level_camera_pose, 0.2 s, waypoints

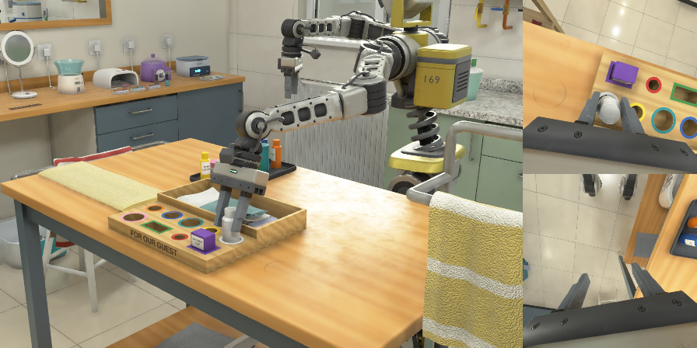R 103 370 2030, 0 100 -1, -29 -1 -96, 75. L -64 484 1165, -24 92 -31, -78 0 62, 36. Base. Camera 553, 0 31 95, 100 -1 0
R526593758500600499471499404075 L484621541476592469422500562036 B500500500

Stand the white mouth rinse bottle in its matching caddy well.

L484623541476592469422500562033
